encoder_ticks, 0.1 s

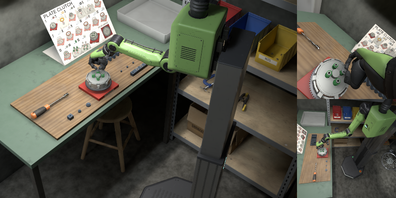R joints 15 5 83 -61 9, 575 -208 965, 0 0 -100, 99 -15 0, 0, tips 13 37 107, 22 54 109, 6 44 70, -10 41 62. Torso joints 928. Base. Camera -224 1238 2317, 24 -68 -69, -93 -37 4
2216,2109,2990,1353,2148,0,13,37,107,22,54,109,6,44,70,-10,41,62,928,0,0,2048

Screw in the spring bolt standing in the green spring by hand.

2215,2107,2990,1354,2147,1,20,43,103,20,47,104,6,44,69,-10,41,61,928,0,0,2048
